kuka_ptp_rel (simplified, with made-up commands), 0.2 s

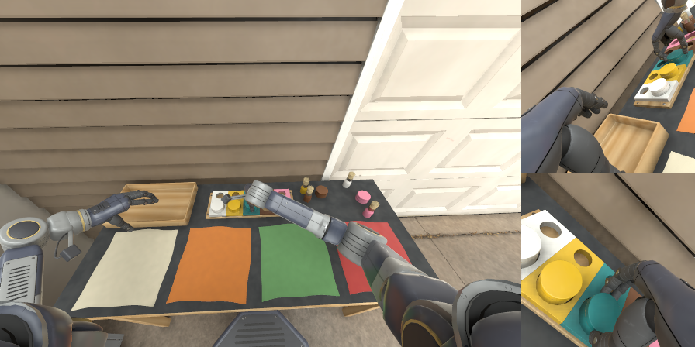R joints 12 46 -73 79 14 -71 55, 541 22 51, 0 1 -100, 99 14 0, 47, tips 15 15 124, 24 77 126, 6 77 125, -10 42 56, -22 41 51. L joints 96 43 -66 88 96 -77 -66, 442 387 152, 32 -27 -91, -69 58 -42, 96, tips 15 12 123, 21 -106 124, 4 -106 125, -13 -107 122, -28 -104 102. Torso joints 610. Base. Camera 114 -1 673, 70 -3 -72, -4 -100 0

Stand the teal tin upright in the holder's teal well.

R: PTP_REL {A1 -0.01, A2 -0.33, A3 -0.11, A4 -0.44, A5 -0.30, A6 0.55, A7 0.04}
R: GRIP(31.7)
